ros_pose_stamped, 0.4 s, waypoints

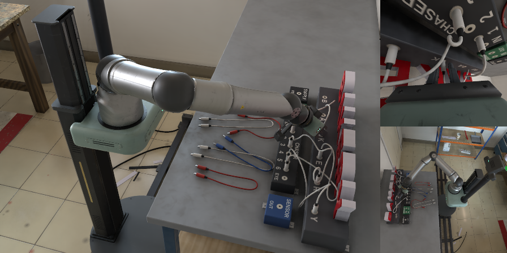R 681 94 905, 49 50 -71, -70 71 1, 23. Base. Camera 589 -947 1764, -24 72 -65, 96 28 -4
pose: {position: {x: 0.6806, y: 0.0943, z: 0.9049}, orientation: {x: -0.351, y: 0.857, z: 0.148, w: 0.349}}
gripper: {position: 0.0228}
base: {forward: 0.0000, left: 0.0000, turn_left: 0.000}

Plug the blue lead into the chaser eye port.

pose: {position: {x: 0.6755, y: 0.0885, z: 0.9177}, orientation: {x: -0.350, y: 0.857, z: 0.148, w: 0.349}}
gripper: {position: 0.0226}
base: {forward: 0.0000, left: 0.0002, turn_left: 0.000}
